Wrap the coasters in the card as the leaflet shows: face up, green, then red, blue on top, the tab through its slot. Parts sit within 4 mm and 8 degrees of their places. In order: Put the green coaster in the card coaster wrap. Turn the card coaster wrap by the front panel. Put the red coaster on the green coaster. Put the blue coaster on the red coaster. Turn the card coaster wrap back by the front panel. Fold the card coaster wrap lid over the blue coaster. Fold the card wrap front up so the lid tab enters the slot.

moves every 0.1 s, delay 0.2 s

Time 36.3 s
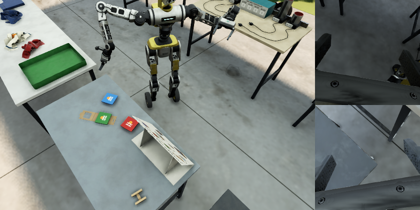C552 R374785581446584494490500600110e392684626 L621722590454565440419497559110e636739668

B469500502
B474500502
B479500502
B484500501
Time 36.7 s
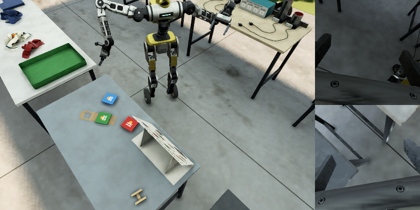C552 R370785594446584494490500599110e388684641 L617722606454565439419497558110e631739684

B491500501
B497500500
B504500495
B511499487
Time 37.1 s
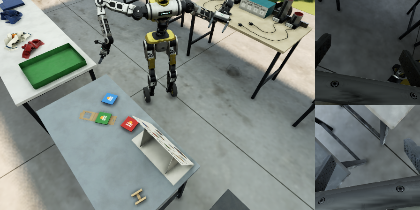C552 R369785599446584494489500599110e386684647 L616722611455565439419497558110e629739692

B520499478
B529499470
R500500500 L500501498 B537499461
L500501498 B544498453
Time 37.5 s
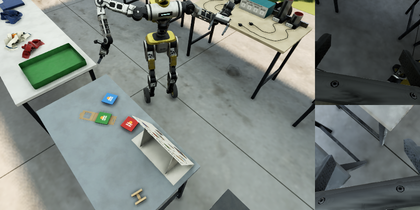C552 R367785600446584496494500600110e386684647 L614722601452565441421497562110e631739683

L499500498 B550498446
R499501500 B556497439
B561496434
B565496430
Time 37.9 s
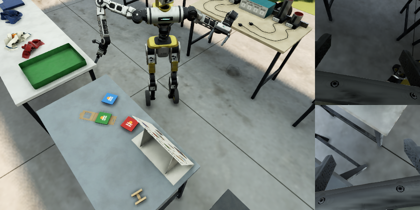C552 R363785602446584503506500600110e388684646 L608722572445565448430497571110e635739649

L499500499500501499500 B568496427
B570495424
L500500500500500500500 B571494422
R499501500500501500500 B572494422
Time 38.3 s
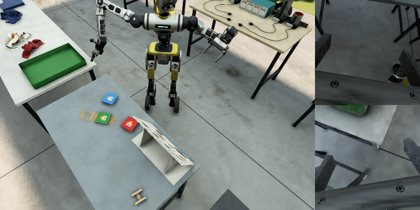C552 R355785607448584516529500596110e390684644 L587722520434566463449498586110e632739596

B571495424
R500500500 L499500500 B568496426
B565496429
B561496434
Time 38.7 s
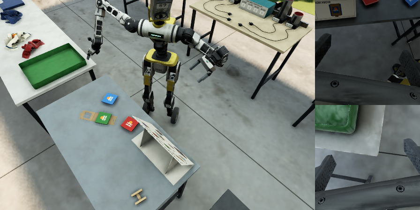C552 R349785613452584526549500587110e391684642 L559722481428566477467497594110e616739539

B557497439
B551497445
B545498452
R500500500 L501499501 B537499460
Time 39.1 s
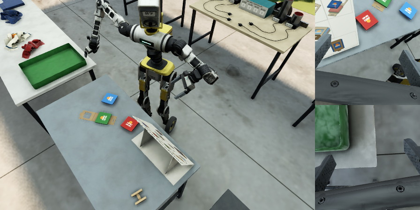C552 R345785620459584536567500575110e392684639 L520722445425566493489497599110e592739494

B529499468
B521499477
R500500500500499500500 L502499501 B513500486
L502500501
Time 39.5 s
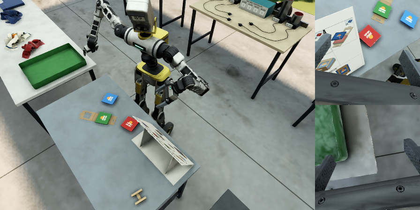C552 R343785624464584540575500567110e392684638 L497722431425566502500497600110e572739469

hold
hold
hold
hold
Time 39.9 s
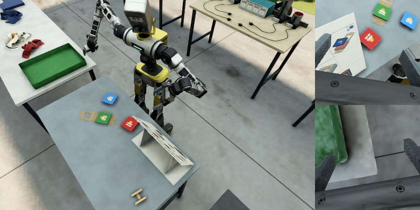C552 R343785624464584541575500566110e392684638 L495722429424565503501497600110e568739464

hold
R500500500
hold
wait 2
R502498483500495500500
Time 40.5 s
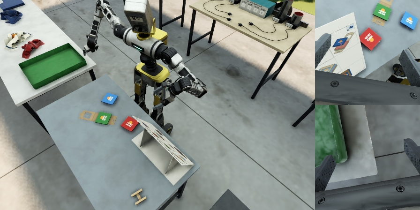C552 R343785624464584541575500566110e392684638 L495722429424565503501497600110e568739465

R503496465500489500500
R504495451500485500500
R504494446501483500500
R505494443501482501500
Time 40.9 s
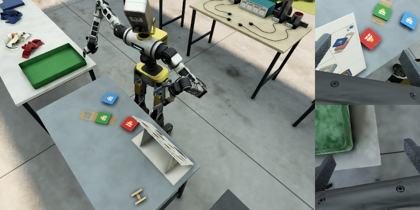C552 R343784617461584538570500572110e391685637 L495722429424565503501497600110e568739465

R506494443500482501500
R505494442500482500500
R505494442500482500500
R506494442500483500500
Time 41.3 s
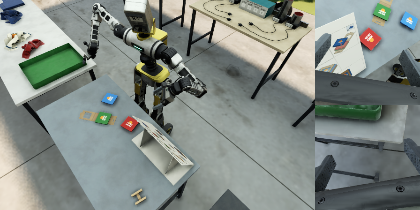C552 R346782593452583527549500587110e384691633 L495722429424565503501497600110e568739465

R506494443500483501500
R507494443500482500500
R507494443500482500500
R508494443500482500500
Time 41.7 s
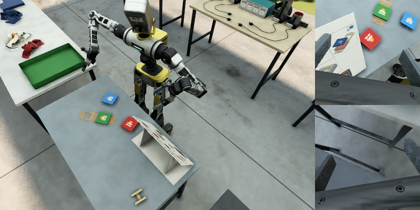C552 R348779566446583512522500598110e375703626 L495722429424566503501497600110e568739465

R510494442499482501500
R512494443499483501500
R515495444500483500500e487522460
R518495445500483500500e489518458
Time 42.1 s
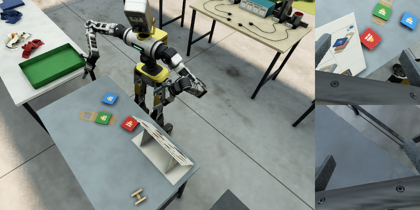C552 R352776541444583497496500600110e367715613 L495722429424566503501498600110e568739465

R520495446500484500500
R523496447499484500500
R526496448499484500500
R530496450500485500500
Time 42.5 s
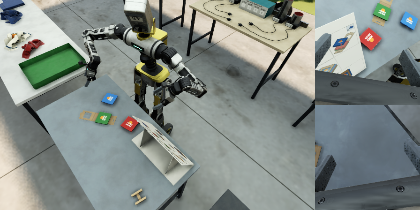C552 R360774517446583485472500596110e362724595 L495722429425566503501498600110e568739465

R533497452500485501500
R536498454499486500500e505508455
R538498457499487500500
R540498460500488500500
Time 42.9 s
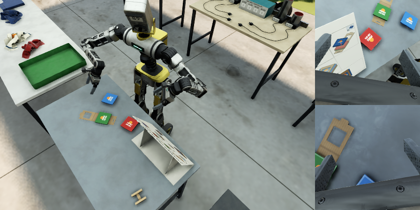C552 R373773496451583473451500587110e362730575 L495722429425566503501497600110e568739465

R543498463500489500500
R546499466500490500500e515496455
R548500468500490500500e516491456
R549500471499491500500e519487456
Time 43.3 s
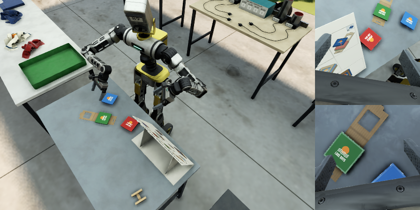C552 R390772479456583465437500577110e367733556 L495722429425566503501497600110e568739464

R550501473500492499500e523491459
R550501474500492499500e526490460
R551501474500492499500e529490462
R551501474500493500500e533494465
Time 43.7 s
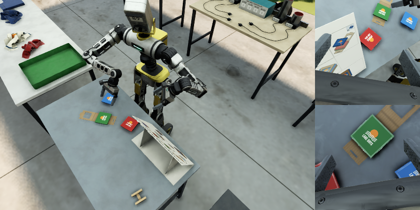C552 R411772467461583460427500569110e376729537 L495722429425566503501498600110e568739465

R551500474500492500500e536498469
R551501475500492500500
R550501475500492499500
R544501478500493499500
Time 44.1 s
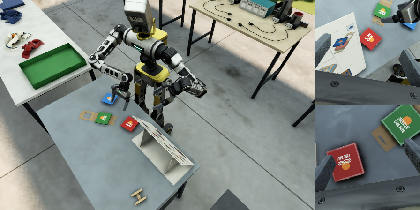C552 R433773455466583456420499560110e390726521 L495722429425566503501498600110e568739465

R535500483499495500500
R519500491499497500500
R506500497
hold
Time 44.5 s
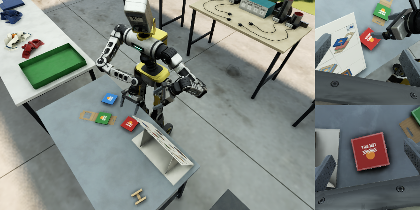C552 R450773447470583453415500553110e405726512 L495722429425566503501497600110e568739465

hold
hold
R500505500e500505500 L500505500e500505500
R500513500e500513500 L500513500e500513500
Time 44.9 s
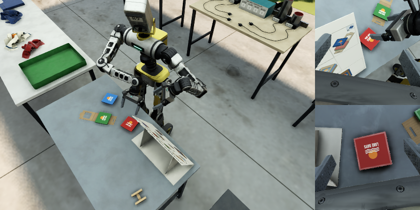C552 R450773446471583452415500553110e406726512 L495722429424565503501497600110e568739465

R500521500e501520500 L500521500e500521501
R500525500e501522500 L500525500e499524502
R500524500e501522500 L500525500e499523502
R500521500e500520500 L500521500e500521501
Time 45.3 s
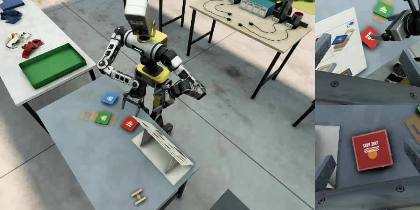C552 R450778446471583452415500553110e406731512 L495727429424565503501497600110e568744465

R500519500e500519500 L500518500e500518499
R500513500e500517499 L500513500e501514497
Le501507497
R500500500
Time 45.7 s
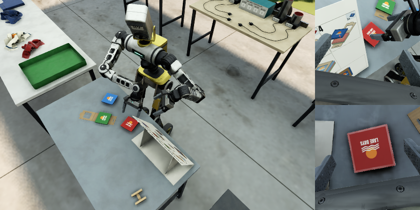C552 R450789446471583452415500553110e406740512 L495738429424565503501497600110e568754465

R500500500
hold
hold
R498513495
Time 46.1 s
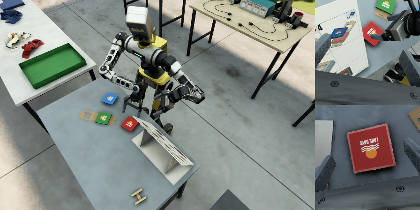C552 R450789446471583452415500553110e406742512 L495738429424565503501497600110e568755464

R495525491
R494530490
R495527492
R497522495
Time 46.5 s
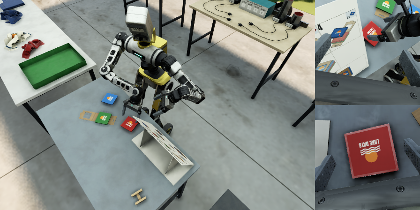C552 R449796444470583452415500553110e407744512 L495738429424565503501497600110e568755465

R498518497
R500516499
R500514500
R500509500
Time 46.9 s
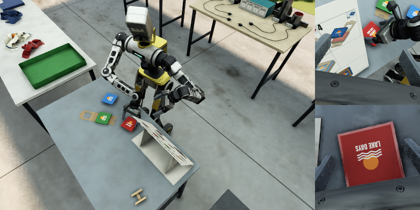C552 R448805442471583452415500553110e409749513 L495738429424566503501497600110e568755465

hold
hold
R500500500500500500478
hold
hold
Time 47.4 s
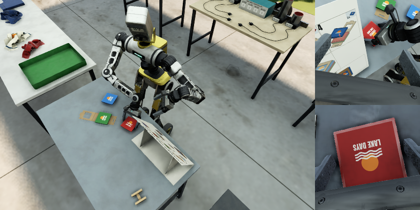C552 R448809442471583452415500552110e410750514 L495738429424565503501497600110e568755465

hold
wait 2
R499484500
R498469501500498500500
R493471502501492499500
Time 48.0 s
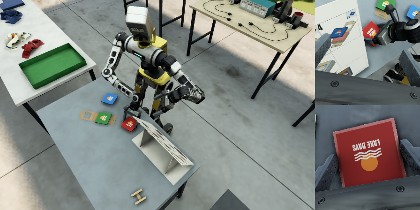C552 R448809442471583452415500552099e410750514 L495738429424565503501497600110e568755465

R487484502501486500500
R483493502500482500500
R483497503500481500500
R482499504500481500500
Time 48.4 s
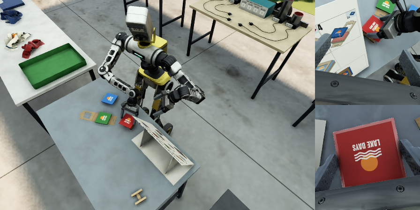C552 R445798443476583450410500543099e402745515 L495738429424565503501497600110e568755465

R483500504500481500500
R483500504500481500500
R483500504500480500500
R483500504500480499500
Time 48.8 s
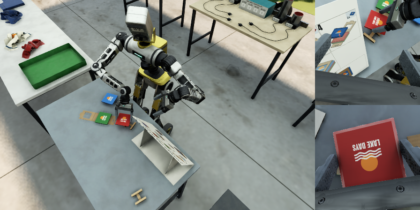C552 R438797444491583445401500516099e389743522 L495738429424565503501497600110e568755465

R483500504500481499500
R483499504500481500500e481488516
R482499505500480500500
R482499505500480500500
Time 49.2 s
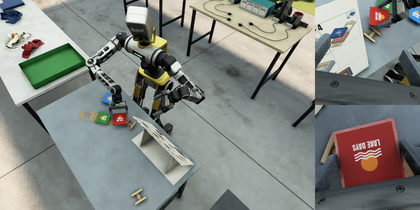C552 R430798446508583445401500487099e379740530 L495738429424565503501497600110e568755465

R482500505500481500500
R483500505500481500500
R483499506500480500500
R483499506500480500500
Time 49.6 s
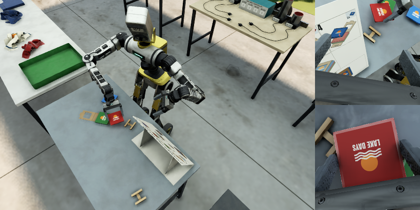C552 R423797448523583449409500459099e373736536 L495738429424565503501497600110e568755464

R482500506500480500500
R483500506500480500500
R482500507500480500500
R482500507499480500500
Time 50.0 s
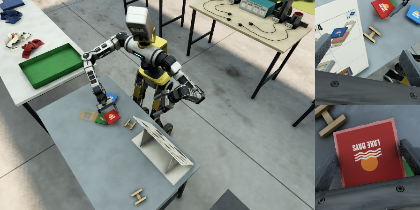C552 R415797451537583458424501435099e370737540 L495738429424565503501497600110e568755464

R482499507499480500500
R482500506500480501500
R482500506500480501500
R482501506500481500500
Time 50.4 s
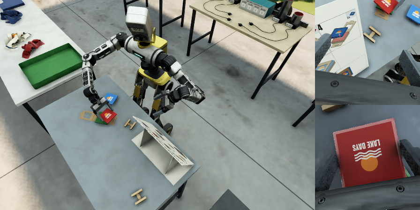C552 R407797454547583470446500416099e371739540 L495738429424565503501497600110e568755464

R483503506500482500500
R487511505500487500500
R492519503500492500500
R497515502
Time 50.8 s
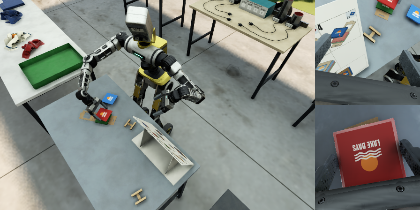C552 R401797456553583483468500405099e374740536 L495738429424565503501497600110e568755464

hold
R500500500499500501500
hold
hold
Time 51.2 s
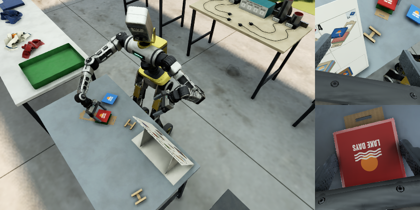C552 R398803457555583489479501402099e377742534 L495738429424565503501497600110e568755464

R498508499
R497515499
R498516499
R499511500
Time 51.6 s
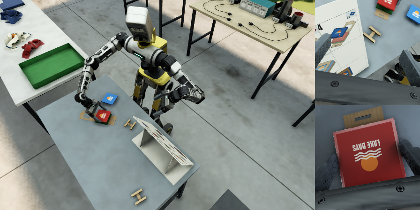C552 R397804457554583488479500402099e377743533 L495738429424565503501498600110e568755464

R500505500500499500500
R500502500500499500511
hold
hold
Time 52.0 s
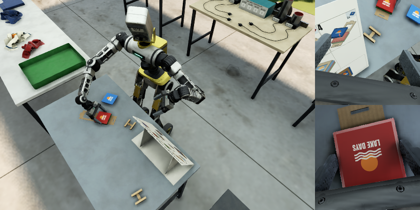C552 R397809457554583488479500402099e379745532 L495738429424565503501497600110e568755464

hold
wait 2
R496486501501501500500
R493472505
R493468515500502499500
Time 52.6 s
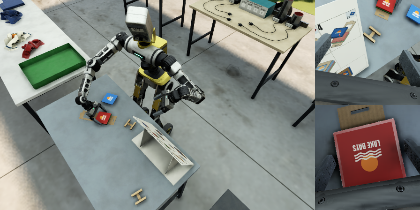C552 R397809457555583489480500402110e379745532 L495738429424565503501497600110e568755464

R497475528500503498500
R500482541499503498500
R504487548499504498500
R505491552500504497500e477492557
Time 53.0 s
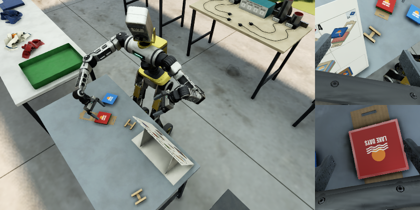C552 R395798463555583487477501403110e371740541 L495738429424565503501497600110e568755464

R505491552500504497500e483492555
R505491552500504497500e489494555
R505492551500504497500e493492554
R504493544500504498500e497492547
